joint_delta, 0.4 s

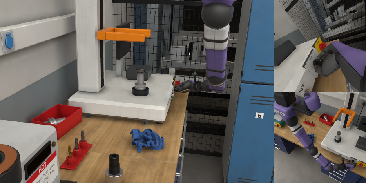R joints 8 32 36 -51 -7 57, 622 181 64, 4 91 -42, 100 -5 0, 27, tips 15 27 121, 21 68 123, 4 69 123, -13 71 120, -28 72 108. Torso joints 412. Base. Camera -1194 22 662, 92 21 -33, 23 -97 2

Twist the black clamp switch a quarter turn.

R502499501498499500504t499498501i500502500m500501501r500500500l500500500
